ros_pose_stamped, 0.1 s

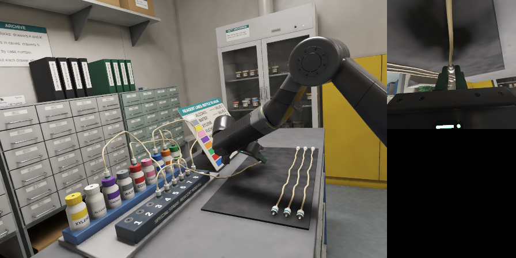R 584 -326 40, -35 -63 -70, 86 -51 3, 13. Base. Camera 331 519 356, 53 -82 -19, -85 -52 -13
pose: {position: {x: 0.5838, y: -0.3260, z: 0.0400}, orientation: {x: 0.803, y: 0.451, z: -0.332, w: 0.203}}
gripper: {position: 0.0134}
base: {forward: 0.0000, left: 0.0000, turn_left: 0.000}

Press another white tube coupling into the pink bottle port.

pose: {position: {x: 0.5967, y: -0.3108, z: 0.0713}, orientation: {x: 0.839, y: 0.425, z: -0.282, w: 0.190}}
gripper: {position: 0.0000}
base: {forward: -0.0002, left: -0.0002, turn_left: 0.000}
